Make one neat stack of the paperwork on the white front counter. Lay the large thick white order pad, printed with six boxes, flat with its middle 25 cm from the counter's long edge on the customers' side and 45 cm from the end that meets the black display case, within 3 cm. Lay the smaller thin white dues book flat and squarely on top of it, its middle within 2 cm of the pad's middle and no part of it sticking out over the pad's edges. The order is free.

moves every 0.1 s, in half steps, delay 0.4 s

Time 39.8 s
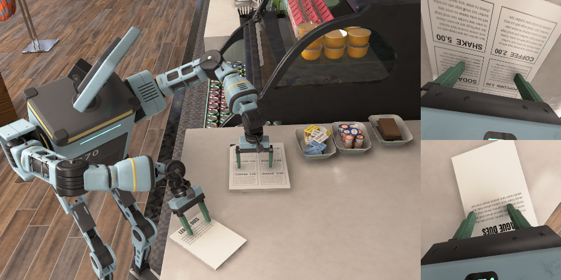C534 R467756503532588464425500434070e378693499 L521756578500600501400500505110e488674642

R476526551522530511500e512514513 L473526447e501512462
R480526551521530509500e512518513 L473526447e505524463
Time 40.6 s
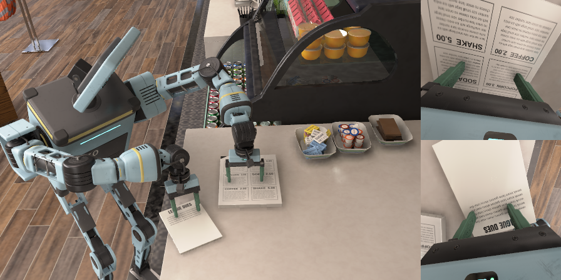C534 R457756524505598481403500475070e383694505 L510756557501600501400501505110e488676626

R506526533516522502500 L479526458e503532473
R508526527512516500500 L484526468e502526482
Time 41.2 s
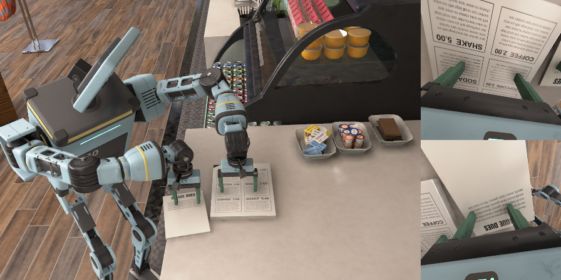C534 R457757536500600497400500501070e386697508 L504756545501600501400501505110e488682618

hold
hold
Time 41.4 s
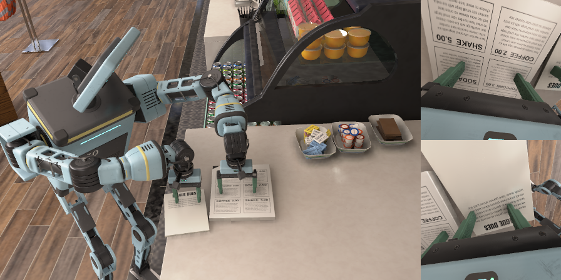C534 R457757537500600500400500503070e386697508 L503756544501600501400501505110e488683616

R500496484502500502500 L499492504500500500500
R500476470504498501500 L491470511500500500492
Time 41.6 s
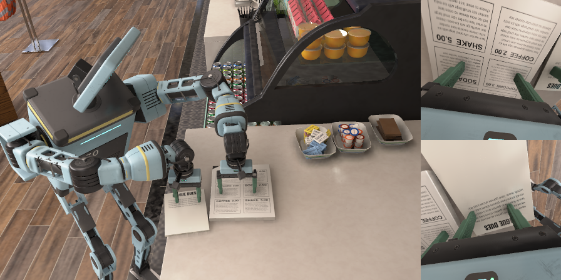C534 R457757537500600500400500504070e386697508 L503756544501600500400501505110e488684617

R499470446502494500500 L481462523
R493480428500492500500 L466470533500500500486
R493492412500490500500 L453484538
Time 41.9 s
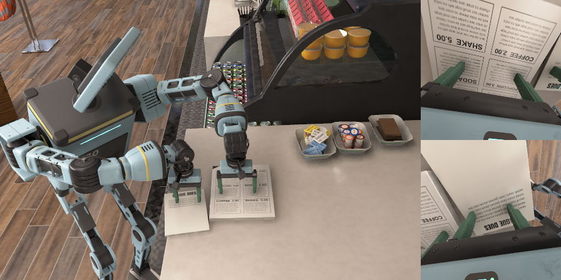C534 R457757537500600500400500504070e386697508 L503756544501600500400501505110e488684617

R495500402500488500503 L442492534500498500494
R495504400500488500500 L427498526500494502500
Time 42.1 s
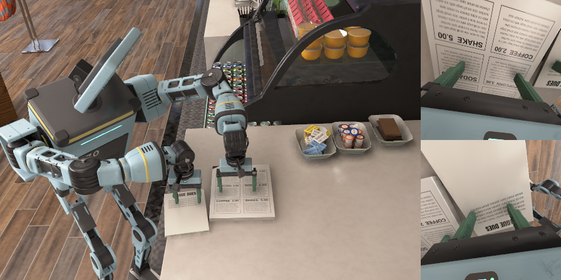C534 R457755534499600502400499504070e385697507 L503753545501600500400501505108e488682619

R492506408500490500500e486500482 L414502519500490502494
R494510420500492500500 L405506514500490502500
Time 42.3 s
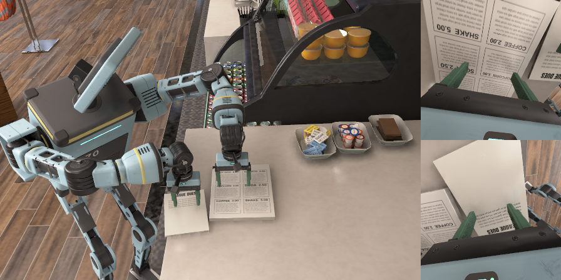C534 R456752527499600502400499500070e383696504 L499750548501600500400501505094e489679623

R498512434 L403508512500490502493e495490491
R498516454 L403508511500490502500e494492483
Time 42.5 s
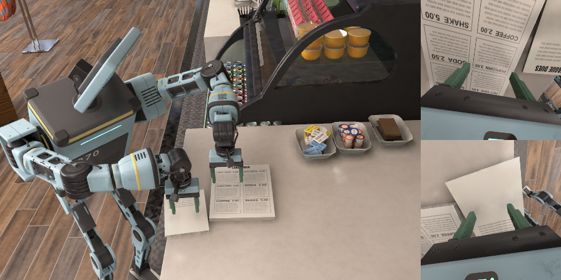C534 R456752516499600502400499496072e381696501 L493749552501600500400501504088e489677627

R498516472498500500500 L406510508500490502497e493492475
R498510486 L416516505500490502500e494498469
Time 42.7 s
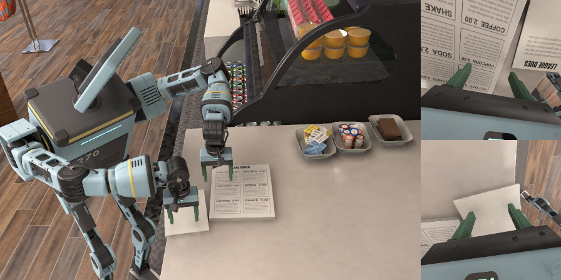C534 R455753506499600502400499492073e379697499 L484749554501600499400501501082e488675629

R499504494 L428522501e500518466
L441528496500498502500e502526466
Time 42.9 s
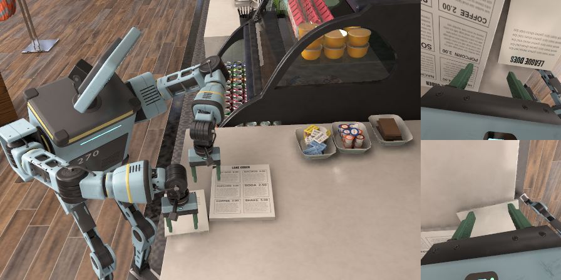C534 R455754498499600502401499490073e378698498 L473749556501600499400501497075e488674628

L455530494e502528467
L473518495e501518480
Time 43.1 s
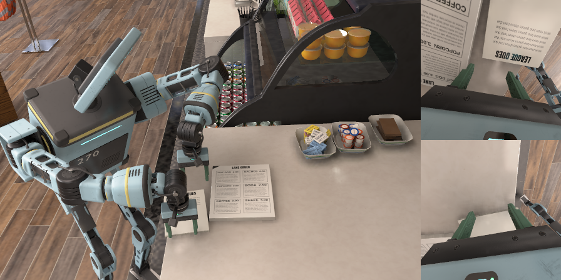C534 R455755495499600502400499490073e378699498 L463750556500600499400500493072e487673626

L492506499500500500500
L500502500
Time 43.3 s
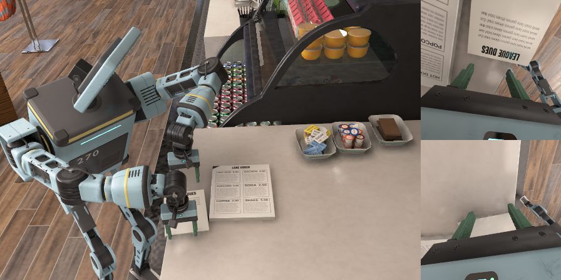C534 R454756494499600501401499490073e378699498 L453753556500600500400500490072e487675620

hold
hold
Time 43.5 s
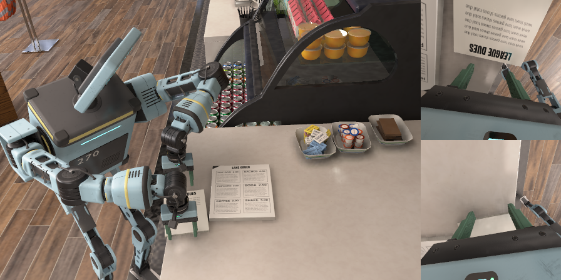C534 R454756494499600501401499490073e378699498 L449756556500600500401500490072e487677619

hold
R500508500500500498500 L502508502e504514501
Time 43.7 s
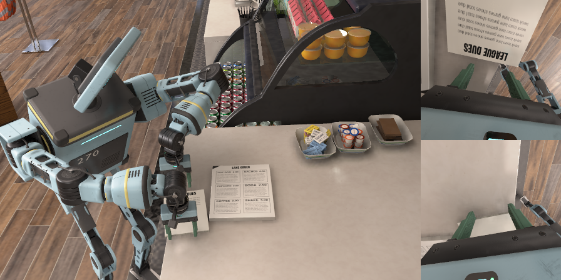C534 R454756494499600501401499490073e378699498 L448756556500600500401500490072e487678618

R502516500498500496500 L502518502e506522499
R502516500 L502518502e506524499
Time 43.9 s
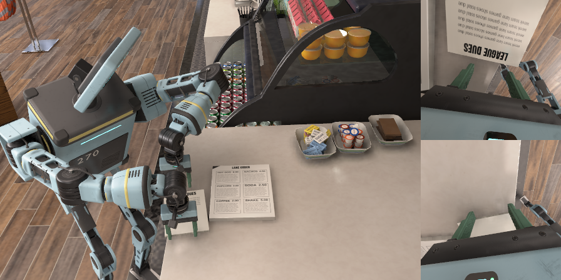C534 R454756494499600501401499490073e378699498 L448757556500600500401500490072e487678618

R500510500 L500512498e506522499
R499506506 L501506492
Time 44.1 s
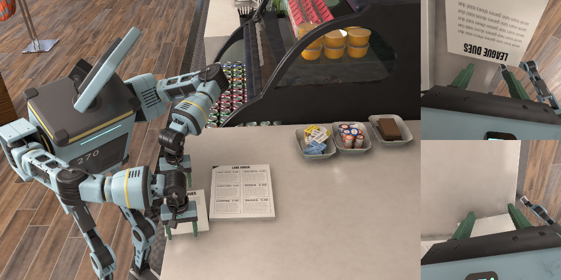C534 R454756494499600501401499490073e378699498 L448757555500600500401500490072e487678618

R498504512 L500502486
R498502516 L502502484
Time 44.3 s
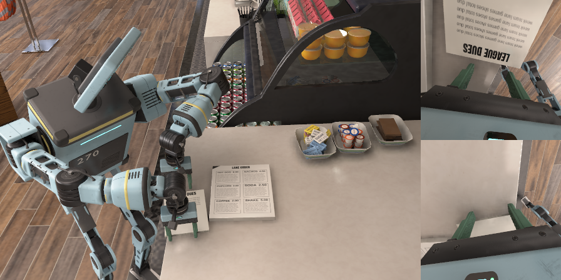C534 R455758494500600500401500490073e377699497 L449759556500600500401500490072e488680618

R498502516 L502500484
R500502516 L502500484
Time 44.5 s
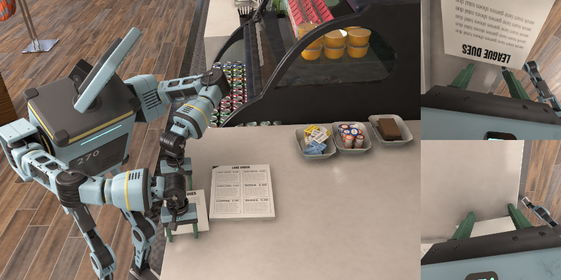C534 R455759495501600500400501490073e377700497 L449760555500600500401500490072e488683617

R499502520 L503500479
R501498522 L503496477
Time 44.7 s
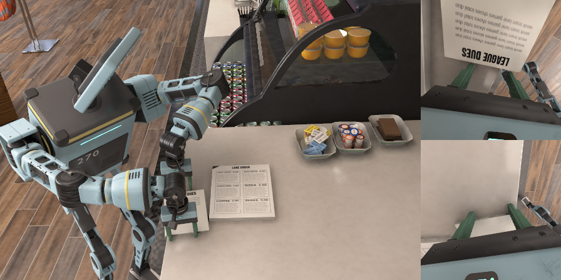C534 R454759496500600500401500490073e377700497 L449760553500600500401500490072e488683616

R501494522 L503492477
R501484524 L503480479
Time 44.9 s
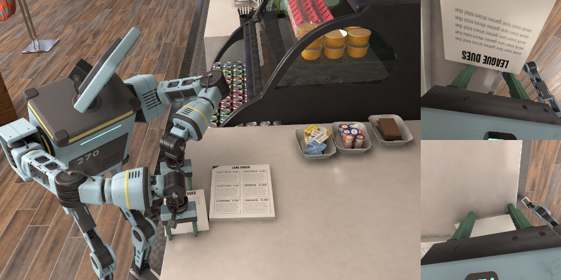C534 R454759496501600499400501491073e377700496 L449760553500600501401500490072e488683615

R501474526 L504468481
R501468526 L504462483
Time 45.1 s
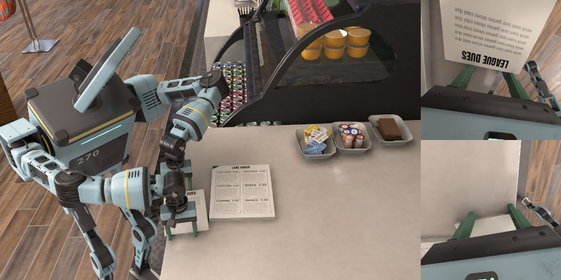C534 R454759496501600498400501491073e377700496 L449760553500600503400500490072e488683615

R503470526 L504464483
R503480526 L504476481
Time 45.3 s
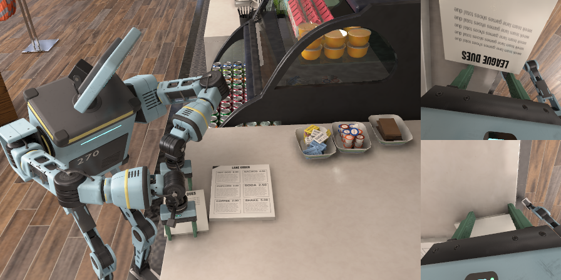C534 R454758495501600497400500491073e376699496 L449759553500600503400500490072e487683614

hold
hold
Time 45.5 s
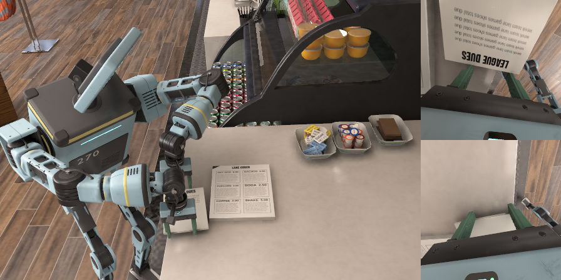C534 R454755495501600497400500491073e376698496 L449756553499600503400500491072e487681615

hold
R503500524508502501500 L514494486492504499500
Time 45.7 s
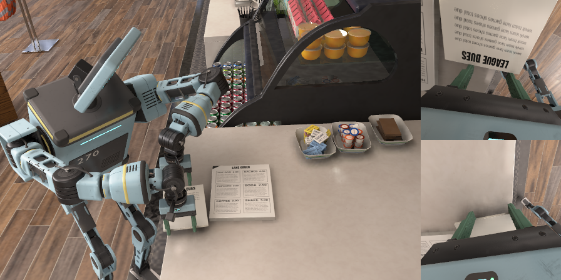C534 R454752496501600497400500491073e376696496 L449753553500600503400500490072e487679615

R505500524508508501500 L527494490492510499500
R508500527506516499500 L544494494492518499500e512512531
R510500529506522499500 L556494495494524499500e512514533
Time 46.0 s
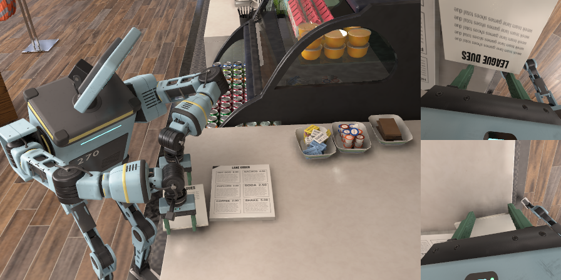C534 R454751495501600497400500491073e376696496 L449753553499600503400500490072e487679615

R512500533506528499500 L568496495494528501500e511512535
R515502534506532499500 L574496495494532501500e511514537
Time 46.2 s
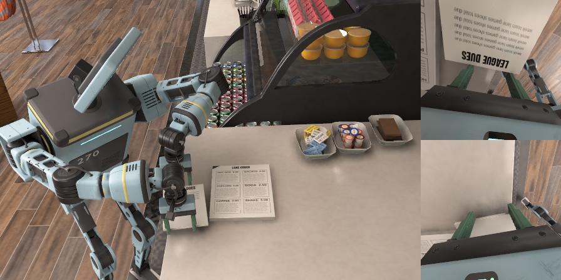C534 R454751496500600498400500493073e377696497 L450753553499600503400500493072e487679617

R517500538506532499500 L576494492492534501500
R517498540506532497500 L573496491492534499500
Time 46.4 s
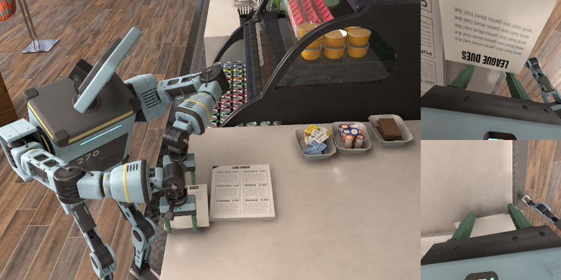C534 R454751496500600497400500499073e377696497 L454753554500600502400500498072e488680619

R520498542506532497500 L573496489494534499500
R520498542506532497500 L571496485494534501500
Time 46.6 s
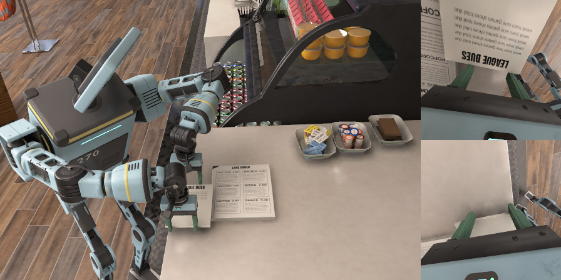C534 R455751497500600498400500510073e378696498 L461753555500600503400499509072e489682623

R522500546506534497500e519496524 L568496483494534501500
R524500547505532495500 L566498483494534501500
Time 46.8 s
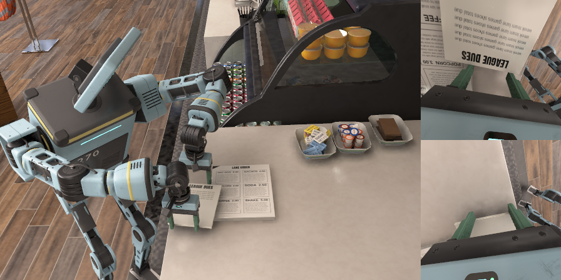C534 R456751499499600498403500522073e380696500 L469753555499600503402499522072e490683627

R524500543503528496500 L556500483494530503500
R523504539503524496500 L544502482494524503500
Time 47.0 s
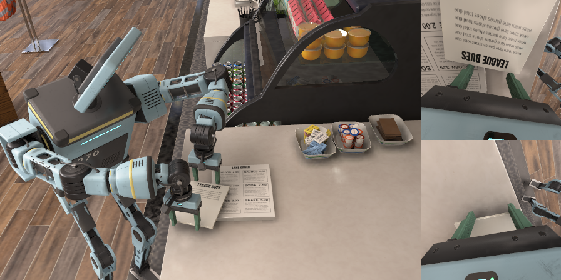C534 R458751502499600498407500538073e382696502 L480753556500600502407499537072e491685630

R520508534503518496500 L530506482494518503500
R516510528505512495500 L516510484496512502500
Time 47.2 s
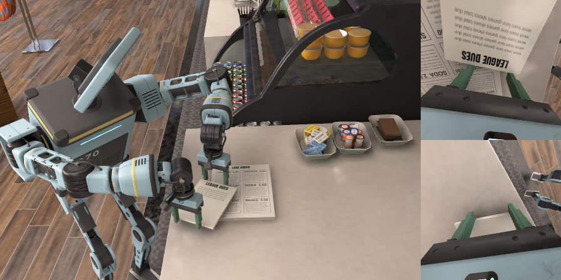C534 R459752504499600498412500547073e383696504 L486753555500600502411499546072e491685630

R513512525 L502510486496506502500
R510512519 L494508487
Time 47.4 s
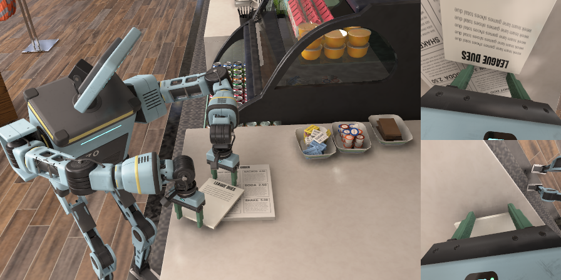C534 R461752507499600498417500556073e384696506 L493753555500600502417499556072e492686630

R506506513 L493504493
R501502508 L498502498
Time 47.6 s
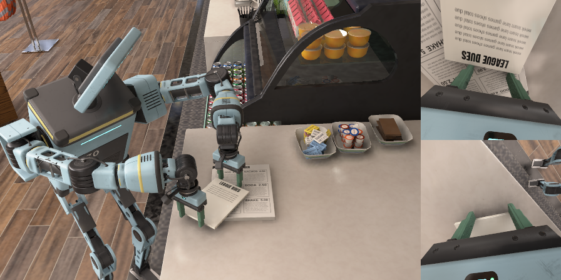C534 R462753508498600498422500562073e386697507 L498754554500600502421499562072e492687629

R496496501 L502496504496500502500
R487486494 L507488509498500502506
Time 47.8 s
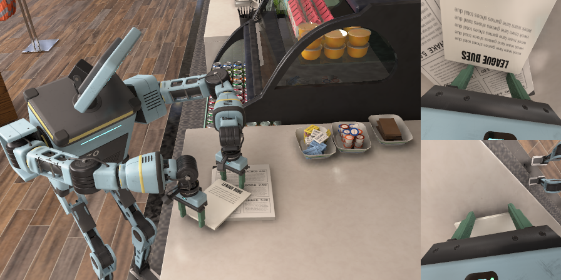C534 R462754509499600498424500564073e386698508 L499755554501600502423499564072e492688629

R470468488 L505478507e501500508
R454452488500500500522 L498474496500500500506
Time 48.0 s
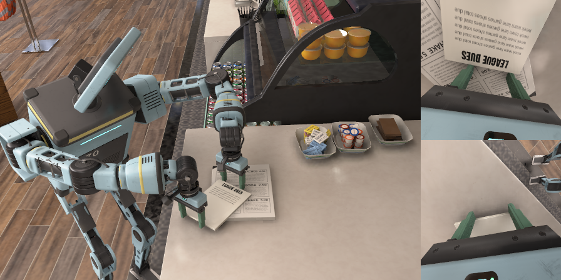C534 R462755509499600498424501565073e386698507 L500756554501600501423500564072e492688629

R442438489e451454450 L486484468
R439430494502500500535e446448455 L476494441
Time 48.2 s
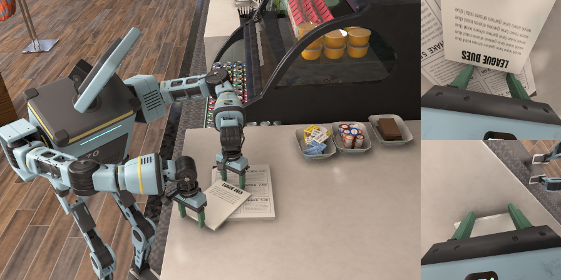C534 R462755509500600499423500564073e385698506 L500756554500600500424500564072e492688630

R441430496e449458460 L468502427
R447436495e456466469 L471504431
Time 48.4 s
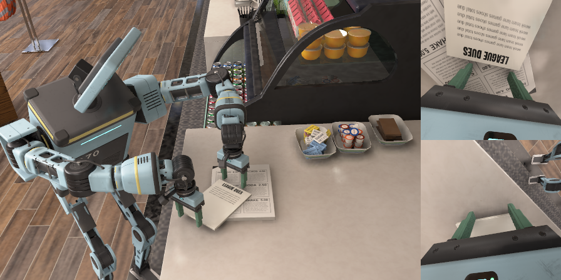C534 R459751508500600500423500564073e382696502 L500753555500600500423500564078e492688631

R467460498 L482504458
R488486500500500502500 L494502487
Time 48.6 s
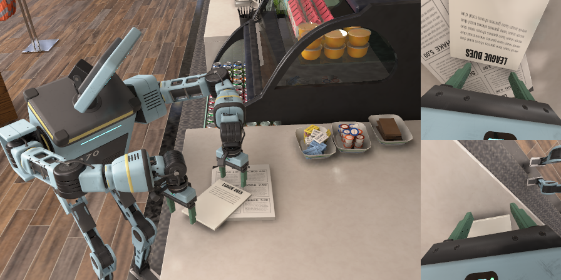C534 R453745507501600499423501564090e376691497 L499751552500600500424500564084e492687628

R500498502
hold
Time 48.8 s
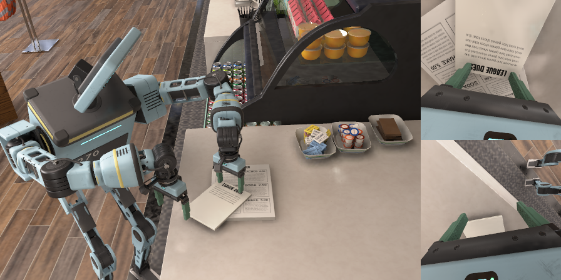C534 R447737507501600500423501564110e370686492 L496751545500600500423500564084e490687621

hold
R500500500 L500500500
